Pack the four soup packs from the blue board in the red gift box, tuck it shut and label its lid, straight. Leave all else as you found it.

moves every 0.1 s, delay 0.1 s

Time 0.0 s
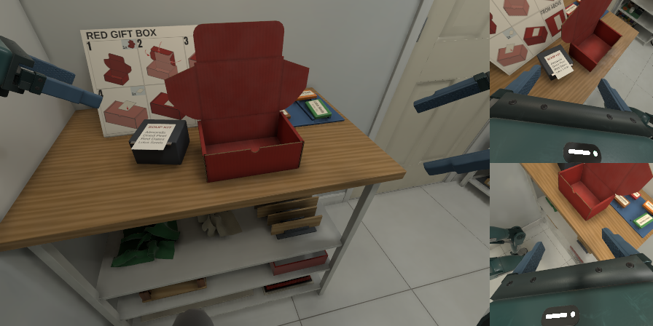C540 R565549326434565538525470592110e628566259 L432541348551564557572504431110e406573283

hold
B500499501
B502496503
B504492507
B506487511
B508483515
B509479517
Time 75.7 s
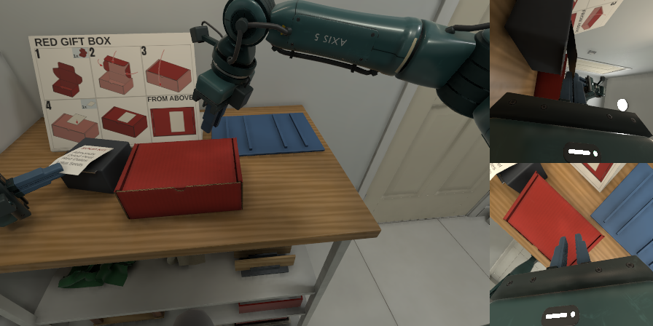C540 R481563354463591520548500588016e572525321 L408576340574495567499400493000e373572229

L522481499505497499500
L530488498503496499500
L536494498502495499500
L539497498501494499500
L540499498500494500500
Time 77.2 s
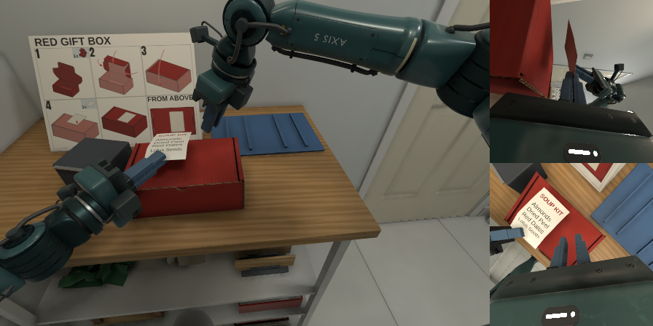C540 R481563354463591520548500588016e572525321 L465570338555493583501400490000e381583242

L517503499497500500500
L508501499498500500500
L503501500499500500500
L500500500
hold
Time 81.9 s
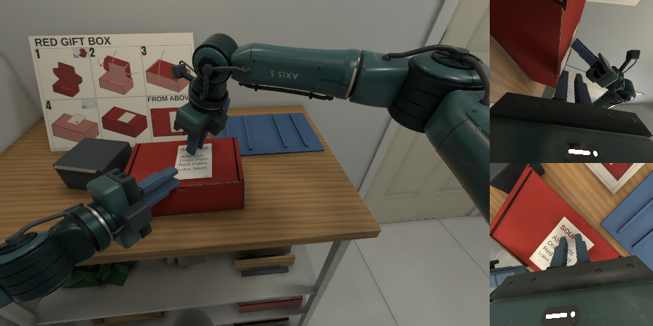C540 R471579357467593518547500588016e560531324 L467576330552513585498401516013e377576242

L513522495497494501500
L514522497497494500500
L511518499498494500500
R500503500 L508512501499496501500
L503506503
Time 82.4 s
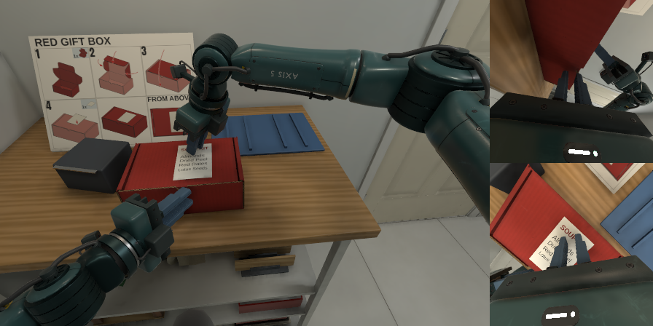C540 R471579357467593518547500588016e560531324 L473587328543517589497402520013e385587244

R500504500 L500502503
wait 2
R500503500
hold
R500504497
R500504493
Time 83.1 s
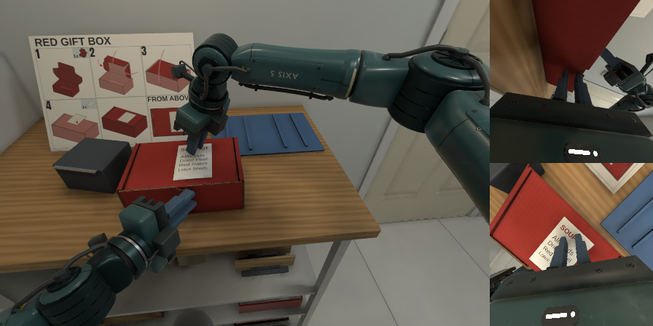C540 R471579357467593518547500588016e560531324 L474587329542517589498402520013e385588244

R501503487
R502503483
R502503480
R502503479
R502503478
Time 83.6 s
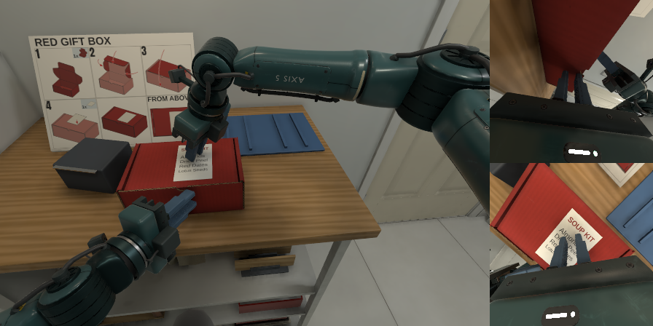C540 R471579349467593518547499588016e563530323 L474587329542517589498402520013e385587244

R503502478
R503503478
R502503479
R502502481
R501502484
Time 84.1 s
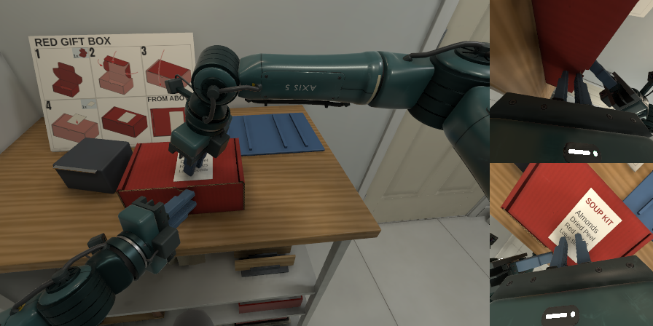C540 R473580338467593518547500588016e566530323 L474587328542517589498402520013e385588244

R501502491
hold
R500502499
hold
R500502500
R500499500 L500499499
R500494500 L498497496
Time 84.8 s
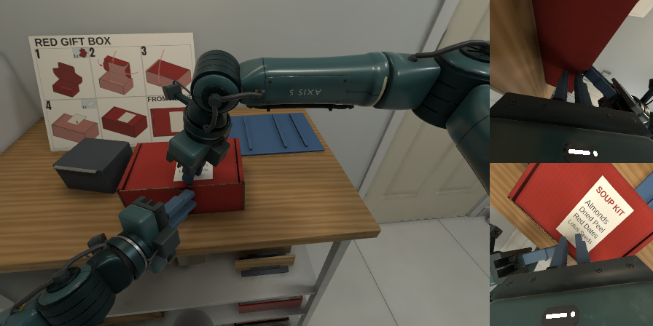C540 R473580335467593518547500588016e566529323 L474587329542517589498402520013e385587244

R504485501 L497493492500502500500
R512476502 L496489488500504500500
R523471503500500500539 L497485486500508500540
R532471503 L499484486500513500540
R538471503 L501483487500516500538
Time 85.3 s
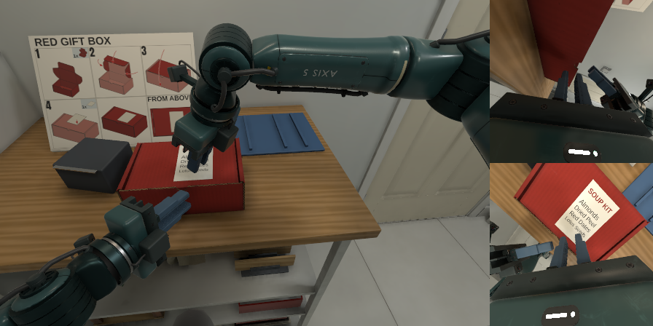C540 R480570336467593517547500588020e575525320 L472582323550517585499402520021e378578241

R539472503 L502483486500518500500
R533475503 L501483485500518501500
R522484502 L500483485500518501500
R511492501 L500485487500516500500
R505497500 L499488491500512500500
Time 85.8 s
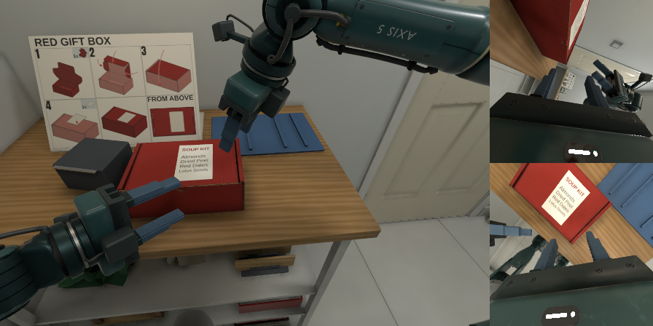C540 R496558337467593518547500588055e587522316 L473572316574517565506402519055e369557238

L499493495500507500500
hold
hold
hold
L501500500
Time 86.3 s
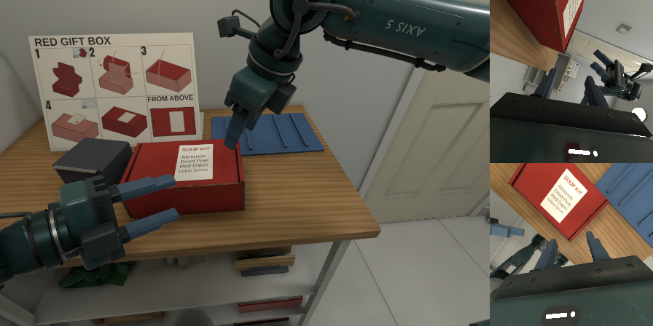C540 R497557337468593517547500588055e587522315 L472570314579517559507402518055e368552238

hold
hold
hold
hold
hold
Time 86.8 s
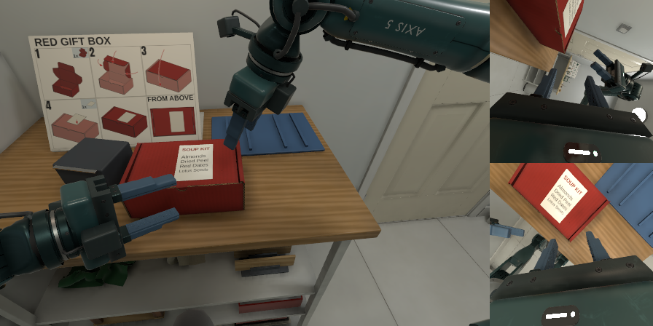C540 R497557337468593517547500588055e587522315 L473570314579517559507402519055e368552238

hold
hold
hold
hold
hold
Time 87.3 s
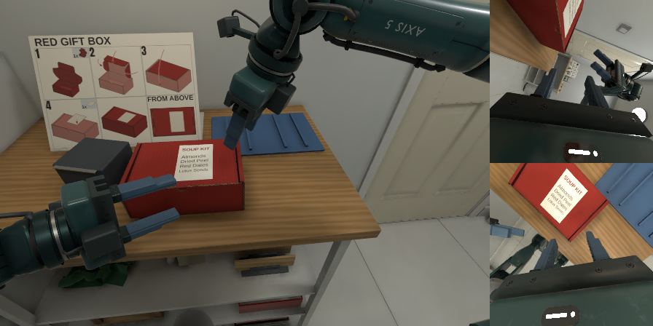C540 R497557337468593517547500588055e587522315 L473570314579517559507402519055e368552238

done
